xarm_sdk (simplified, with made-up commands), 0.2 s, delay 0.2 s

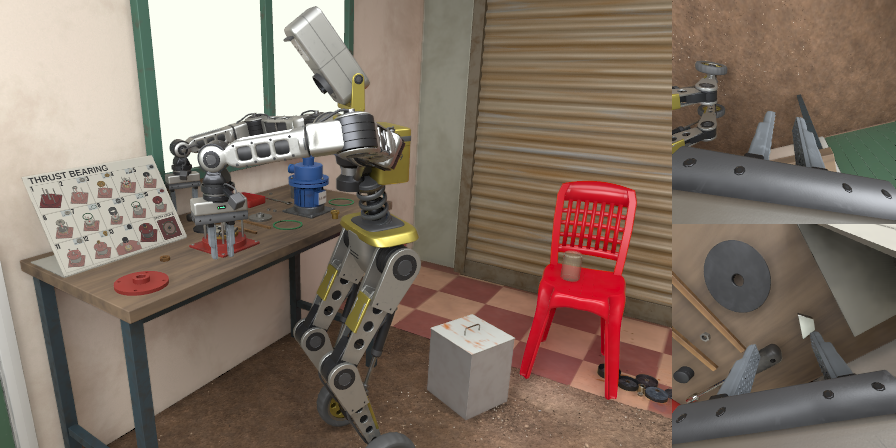R 468 -472 71, 0 0 -100, 99 14 0, 64. L 500 330 182, 0 0 -100, 100 1 0, 24. Base. Camera 709 1414 591, -38 -87 -31, -92 40 0
right.set_servo_cartesian([468.5, -471.6, 70.6, 179.8, 0.2, 98.3])
right.set_gripper_position(493)
left.set_servo_cartesian([500.3, 330.1, 182.2, -179.8, -0.1, 90.5])
left.set_gripper_position(184)
base.move(0.0, 0.0, 0.0)

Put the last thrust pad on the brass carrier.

right.set_servo_cartesian([468.5, -471.4, 38.8, 179.8, 0.2, 98.6])
right.set_gripper_position(822)
left.set_servo_cartesian([500.4, 330.4, 182.3, -179.8, -0.1, 90.5])
